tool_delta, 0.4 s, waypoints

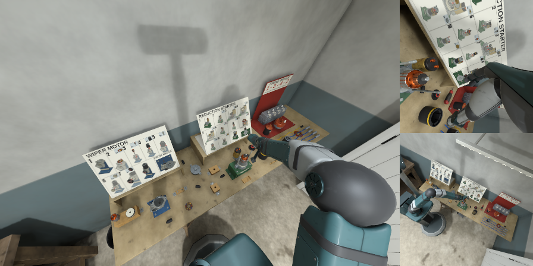R 339 662 463, 49 85 20, -39 1 92, 81, tips 15 1 126, 24 96 126, 6 97 125. Base. Head 62 50. Camera 961, 0 77 64, 100 0 0

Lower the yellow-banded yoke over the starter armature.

R473502574516531537506t500495498i500502499m500501500 B500500500
